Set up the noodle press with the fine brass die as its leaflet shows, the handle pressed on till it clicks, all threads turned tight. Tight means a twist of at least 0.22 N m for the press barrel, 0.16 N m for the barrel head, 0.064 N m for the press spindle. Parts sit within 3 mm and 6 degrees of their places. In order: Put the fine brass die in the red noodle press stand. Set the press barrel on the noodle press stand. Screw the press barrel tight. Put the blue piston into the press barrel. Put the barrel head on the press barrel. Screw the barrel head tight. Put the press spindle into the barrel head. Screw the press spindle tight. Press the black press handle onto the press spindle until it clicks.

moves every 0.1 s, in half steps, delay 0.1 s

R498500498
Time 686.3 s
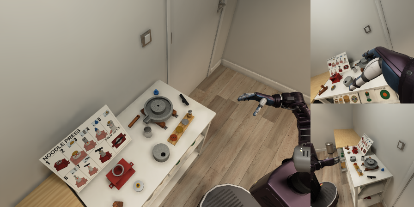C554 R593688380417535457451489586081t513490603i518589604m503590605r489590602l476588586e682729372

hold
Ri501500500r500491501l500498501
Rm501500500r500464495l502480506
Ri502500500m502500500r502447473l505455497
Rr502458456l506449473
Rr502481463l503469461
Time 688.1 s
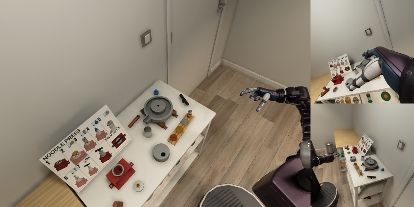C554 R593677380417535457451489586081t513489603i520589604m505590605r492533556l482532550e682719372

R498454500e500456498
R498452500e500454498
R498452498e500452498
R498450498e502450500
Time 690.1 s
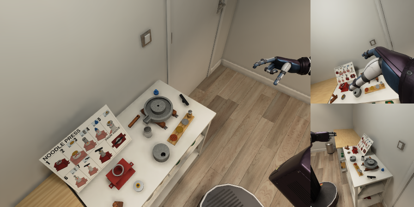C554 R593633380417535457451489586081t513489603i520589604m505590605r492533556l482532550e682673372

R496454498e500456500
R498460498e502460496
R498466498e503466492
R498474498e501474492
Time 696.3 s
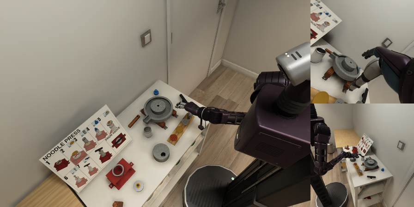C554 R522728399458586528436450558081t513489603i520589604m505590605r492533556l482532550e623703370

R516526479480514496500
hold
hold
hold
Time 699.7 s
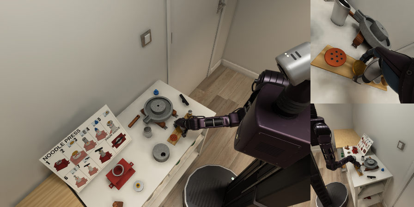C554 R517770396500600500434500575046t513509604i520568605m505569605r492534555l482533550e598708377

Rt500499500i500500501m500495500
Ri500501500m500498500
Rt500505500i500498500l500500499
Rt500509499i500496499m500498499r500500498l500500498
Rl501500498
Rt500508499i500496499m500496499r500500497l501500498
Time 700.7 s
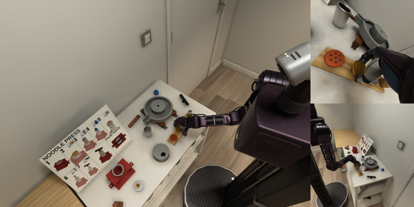C554 R516765396500600500430500571043t512510604i520566605m505566605r492533552l482533547e599708379

R439408535500434500500
R418422547500428500500
R403440556498428500500t501507500r500501499l500501499
R395454562498428500500
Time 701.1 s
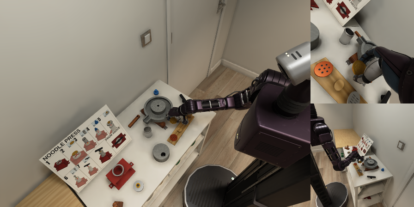C554 R505749403500600501407500535043t512510604i520566605m505566605r492533550l482533546e595702397

R392466567498428500500
R392476573500428500500
R402484570500436502500r500501499
R419492556500450504500
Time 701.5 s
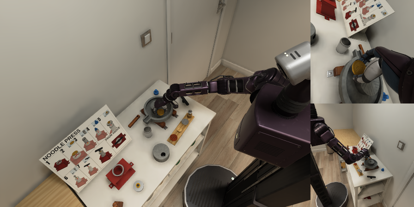C554 R485744416502600500401502488043t513510605i520566605m505566605r492534550l482534545e575689414

R449496534500468502500
R477498514500484502500
hold
R502498500
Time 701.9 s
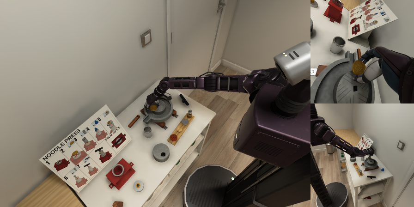C554 R476744423500600499405500469043t513510605i520566605m505566605r492535549l482534545e558681413

R502498498502500500500
hold
hold
hold
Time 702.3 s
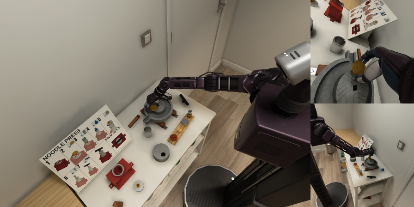C554 R476744423500600500405500469043t513510605i520566605m505566605r492535549l482534545e558681413

hold
hold
R504498496
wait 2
Rt499508499
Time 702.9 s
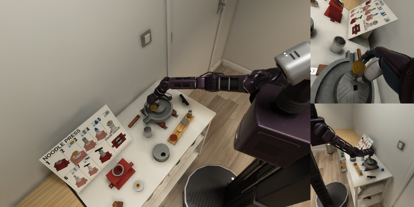C554 R476744423500600500405500469043t513510605i520566605m505566605r492535549l482534545e558681413

hold
B500500501
B501501507
B501503519
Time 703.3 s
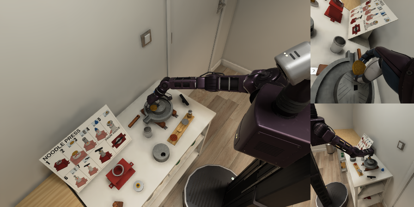C554 R476744423500600500405500469043t512510604i520566605m505566605r492535549l482534545e558681413

B502505533
B504507546
B505509557
R498498498 B505510567
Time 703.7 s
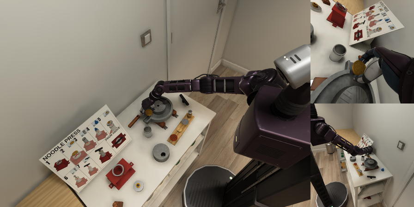C554 R464743409500600500409500459043t512510604i520566605m505566605r492535549l482534545e544681406

Rt501507500 B505511574
B506512578
B506513579
B506513579
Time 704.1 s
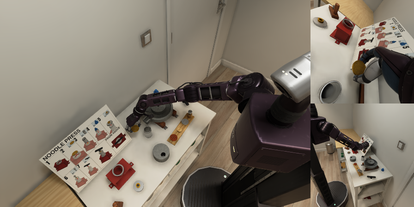C554 R446743381500600500418500443043t512510605i520566605m505566605r492535549l482534545e528681396

B505511574
B505510569
B504509559
B504508548
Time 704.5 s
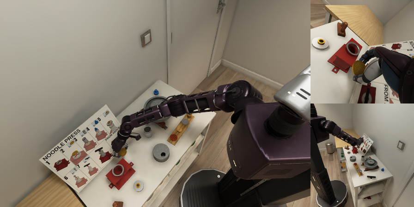C554 R432743345500600500432500427043t512510605i520566605m505566605r492535549l482534545e509681377

B503506536
B502503522
hold
hold
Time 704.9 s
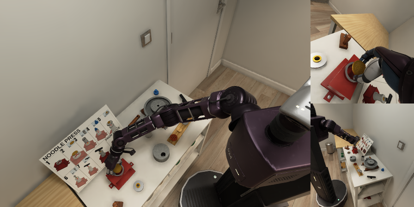C554 R428743326500600500440500420043t512510605i520566605m505566605r492535549l482534545e501681366

hold
hold
hold
hold
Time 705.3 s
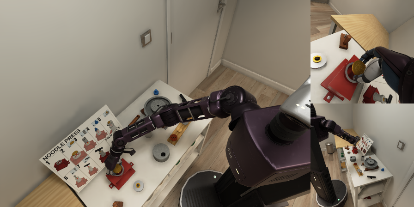C554 R428743327500600500440500420043t512510605i520566605m505566605r492535549l482534545e501681366

hold
hold
R502508500
R502518502
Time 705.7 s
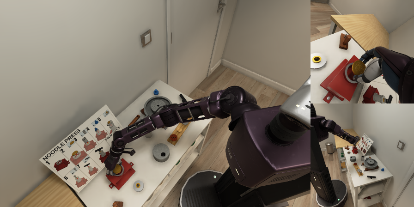C554 R428743326500600500440500420043t512510605i520566605m505566605r492535549l482534545e501681366

R500524504500500498500
R500522504
R500516502
R502512500t501508499
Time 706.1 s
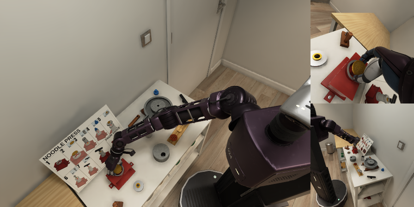C554 R428748327501600500440501420043t512510605i520566605m505566605r492535549l482534545e500681363

R502506498
R502504498
R502502498
hold
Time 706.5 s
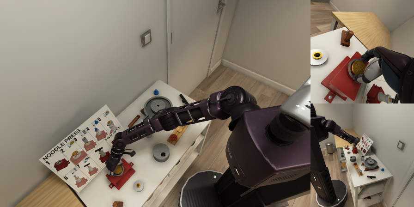C554 R428750327501600500440501420043t513510604i520566605m505566605r492535549l482534545e500681361

hold
Rt501506500i500497500m500498500
Rt500502500i500499500m500499500
R502498498t500499500i500501500m500501500
Rt500497500i500503500m500503500
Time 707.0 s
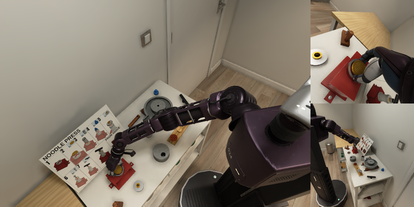C554 R428750327501600500440500420044t513509605i520566605m505566605r492535549l482534545e500681361

R502498498t500495500i500505500m500506500
Ri500506500m500508500r500500502l500499502
Rt500498500m500506500r500500503l500499503
Rm500502500r500500503l500499503
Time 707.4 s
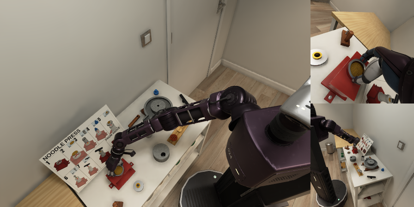C554 R428750327501600500440501420055t513505605i520572605m505573605r492535550l482533546e500682361

Rr500500503l500500503
hold
hold
R513486515499500512500t500498500i500503500m500502500r500500501
R527474536498500528500t500496500i500505500m500505500l501500501
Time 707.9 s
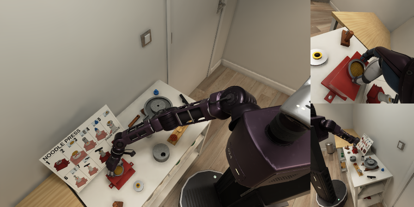C554 R428750327501600500440501420056t513505605i520573605m505573605r492535553l482533549e500682361

R554474575498502550500
R574480602499502564500r500499501
R587484618503504556500
R584482619507508537500
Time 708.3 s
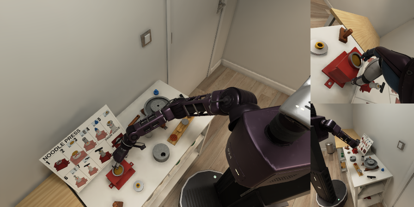C554 R435746340474596500442484420064t513501605i520578605m505578605r492535554l482533550e517687383

R579484617509514517500r500500501
R574484619508518505500
R572484618502526494500
R572486620497532486500
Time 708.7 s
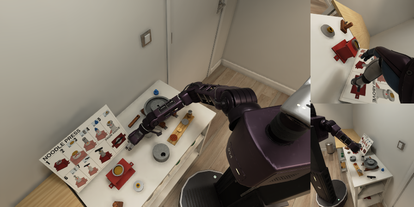C554 R450742363458591507439478424064t513501605i520578605m505578605r492534555l482533550e538682402

R568504618487542467500
R557524609478548450500e513452533
R536544577474546446500
R515550539478538456500
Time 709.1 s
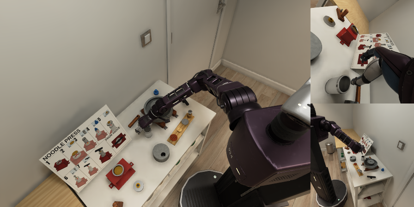C554 R464743386479597509418487444064t513501605i520578605m505578605r492534556l482533550e547672411

R503536510486522473500
hold
hold
R502500498
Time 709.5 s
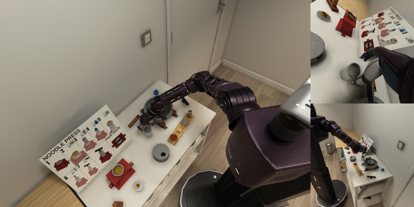C554 R466750391500600499408500460064t513501605i520578605m505578605r492534556l482533550e544674409

hold
hold
R500512498
R500524498
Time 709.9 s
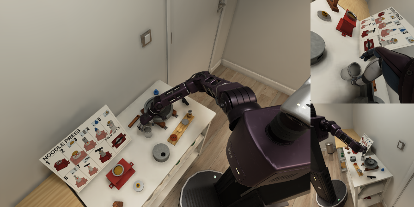C554 R466750391500600500409500460064t513501605i520578605m505578605r492534556l482533550e544674409

R500534498
R500534500
R500536498
R500532498t500505500i500495500m500495500
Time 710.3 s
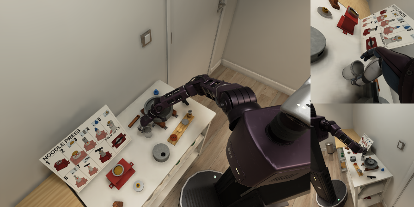C554 R466756391500600499409500459064t513501605i520578605m505578605r492534556l482533550e543678406

R500524498
R502514498t500505500m500495500
R500504498t500505500i500495500m500495500
Ri500495500m500495500
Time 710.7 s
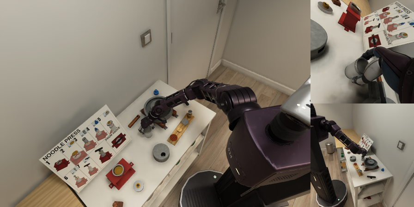C554 R466761391500600500409500459055t513505605i520573605m505574605r492534556l482533550e542681403

Rt499504500i500495500m500495500
Rt499504500i500495500m500495500
Rt500504500i500501500m500499500
Rt500499500i499500500
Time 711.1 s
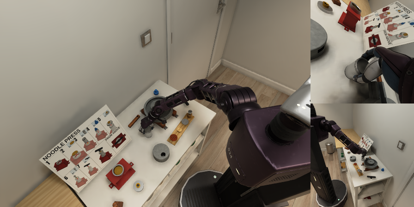C554 R466761391500600500409500459046t512510605i520568605m505568605r492534556l482533550e542681403

Rt501512498i499493499m500494498r500500499l500500499
Rt502525495i499486498m500487497r500500497l500500498
Rt503534490i499482497m500483495
Rr500500498l500500498
Rt503534489i498481496m500482495r500500498l500500498
R498498496r500500498
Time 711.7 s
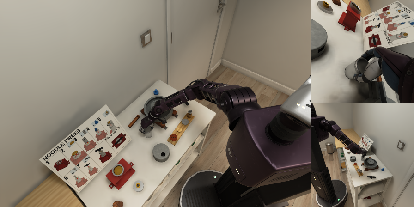C554 R466761391500600500409500460041t513513604i521567605m505567605r492534553l482533548e542681403

Rr500500498l501500498
hold
R500498498r500500498l500500498
hold
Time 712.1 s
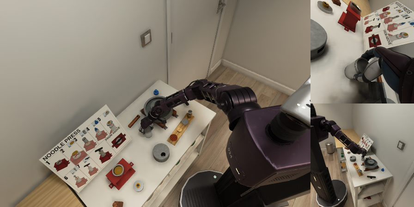C554 R466761391500600500409500459041t513513604i521566605m505566605r492534550l482533545e542681403

Rr499500498l500500498
R498482496500498500500
R497454492500494500500
R482428470502486500500r500501499l500501499
R465414437500478500500
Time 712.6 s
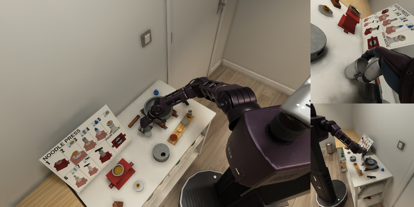C554 R465756390500600500410500457041t513513604i521566605m505566605r491534548l482533544e542679405

R446418405500472500500
R435430388500470500500
R430442378500470500500
R430446378500470500500
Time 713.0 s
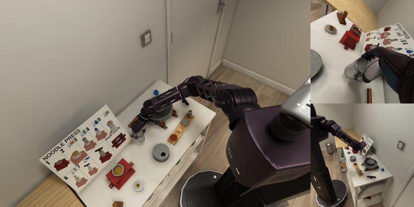C554 R455742373500600500419501442041t513513604i521566605m505566605r492535548l482534543e535677405

R430450378498470502500
R430456380498470502500
R428466376500470500500
R426478373500470500500
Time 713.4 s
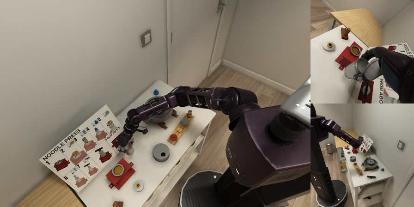C554 R439733347500600500434500425041t513513604i521566605m505566605r492535548l482534543e515681388

R433492384500472500500
R449498408500478502500r500501499l500501500
R469500441500486502500
R488498473
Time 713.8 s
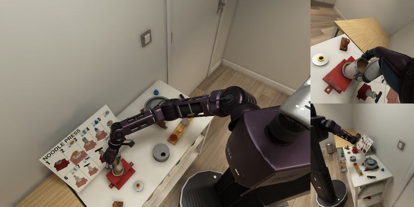C554 R429732329501600500446500416041t513513604i521566605m505566605r492535547l482535543e503680373

R499498492
hold
hold
hold
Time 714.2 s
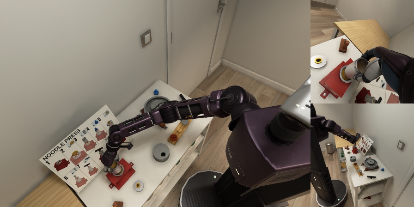C554 R428733327500600500447500415041t513513604i521566605m505566605r492536547l482535543e500679369

hold
R504498500
hold
hold
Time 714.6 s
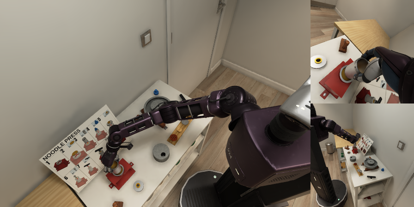C554 R428733327500600500447500415041t513513604i521566605m505566605r492536547l482535543e500679369

hold
R502506500
R502514500
R502518500
R502518498502500500500
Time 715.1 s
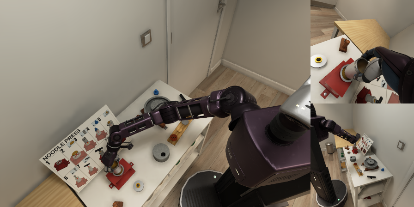C554 R428734328500600500447500415041t513513604i521566605m505566605r492536547l482535543e501680368

R502514498
R502510498
R502504498500500500500
R502504498
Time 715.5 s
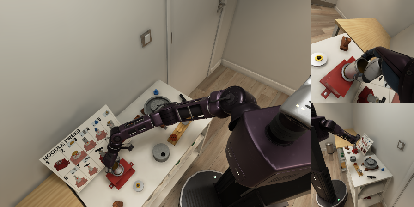C554 R428738328500600500447501415041t513513604i521566605m505566605r492536547l482535543e500680367

R502504498
R502504498
hold
Rt504534489i497481496r500501500
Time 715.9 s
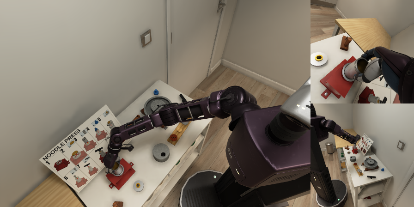C554 R428739328500600500447500415041t513513604i521566605m505566605r492536547l482535543e500680366

hold
hold
R502502500500540498500t503532491i497482497m500484496
R504502500500580498500t503529492i497484497m500485496e542538522
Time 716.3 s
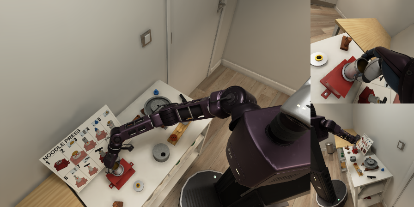C554 R428739328500600500447500415041t513513604i520566605m505566605r492536547l482535543e500680366

R504502498500608500500t502528492m500486496
R504502498500614502500t502526493i498485497m500486497
R504502498502618502500m500487497
R502500498502620500500t502525494
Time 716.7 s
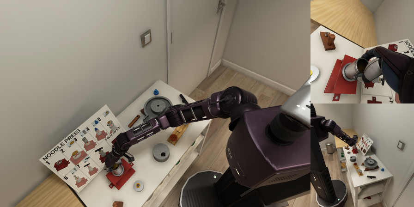C554 R428739328501600500408501460041t513513604i520567605m505566605r492536547l482535543e508688367

R502500498502622500500
R502502498502622500500t502523495i498487498m500488497
R502500498502604502500t501511498i499494499m500495499
R502500498502578502500t500500499i500501500m500501500
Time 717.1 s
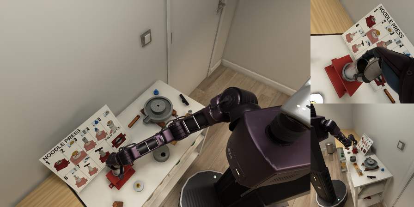C554 R428739328501600499407501538041t513512605i520567605m505566605r492536547l482535543e510693351

R502500498502536500500t500498500i500503500m500503500e496496453
R502500498502496500500t500496500i500505500m500505500
R502500498500448500500t500491500i500509500m500509500r500500501l500500501
R502498500500412500500t500494500i500506500m500506500r500498505l500498504
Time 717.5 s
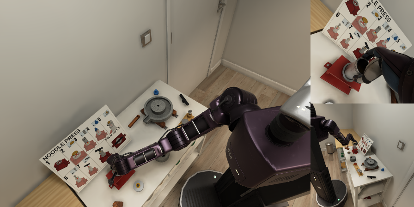C554 R428739328500600499423501564048t513509604i520570605m505569605r492536547l482535543e509693342

R502498500500390500500t500497500i500501500m500502500r500499503l500499503
R502496500500384502500t500501500m500499500r500498505l501498504
R502498498500382502500r500499504l501499503
R502498498498380502500m500499500r500499504l501499503
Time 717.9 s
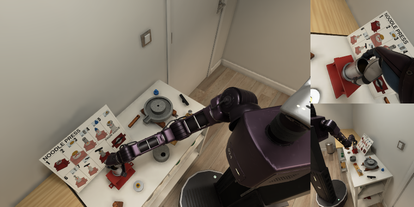C554 R428739328501600500400501495058t513504604i520574605m505574605r492534552l482533547e512693361

R500498500498382500500
R500496502498382500500t500504500i500497500m500498500l500500501
R498494500498390500500t500506500i500495500m500495500
R498494498498402500500t500506500i500495500m500495500
